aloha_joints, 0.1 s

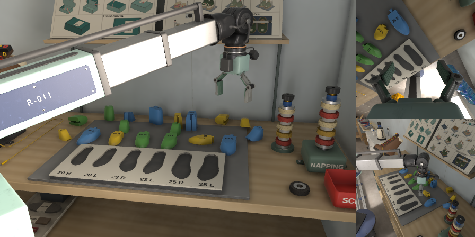R joints 6 100 147 140 0 -100 -6, 781 -81 233, 0 0 -100, 0 -100 0, 96. Torso joints 620. Base. Camera 38 -641 532, 63 68 -37, 73 -68 -2
[0.111, 1.747, 0.147, 0.140, 0.000, -1.747, -0.111, 1.00, 0.620, 0.000, 0.000, 0.000]

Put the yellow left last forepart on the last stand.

[0.111, 1.742, 0.147, 0.139, 0.000, -1.742, -0.111, 1.00, 0.593, 0.000, 0.000, 0.000]
